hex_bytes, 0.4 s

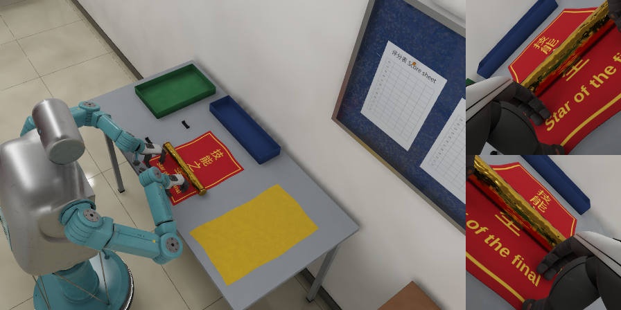R -164 1529 1059, 1 100 1, 83 -1 55, 40, tips 15 20 124, 21 74 125, 4 75 125. L -267 1529 1209, 1 100 0, -83 1 -55, 40, tips 14 -19 124, 21 -74 126, 4 -74 125. Base. Camera 2324, 4 77 64, 100 -5 0

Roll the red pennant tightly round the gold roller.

8078447E6800800800ADC7FA8178007FF7A18018017A97FC7FF7C17DD800800800B278027BB7F87FD8617FD80085A7FC800800800
